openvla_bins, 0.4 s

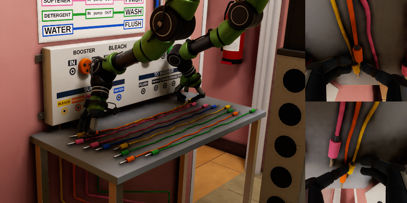R 155 -2 1850, -8 79 61, -97 -20 14, 22, tips 0 -23 128, 12 16 131, -12 16 131. L -233 117 1412, -40 88 26, 31 40 -86, 16, tips 0 17 128, 12 -16 130, -12 -16 131. Base. Camera 530, 4 -96 -29

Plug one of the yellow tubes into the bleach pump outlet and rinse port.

128 128 128 128 128 128 33 128 128 128 128 124 128 128 124 128 128 128 128 128 128 128 24 128 130 128 128 131 128 128 130 128 128 128 128
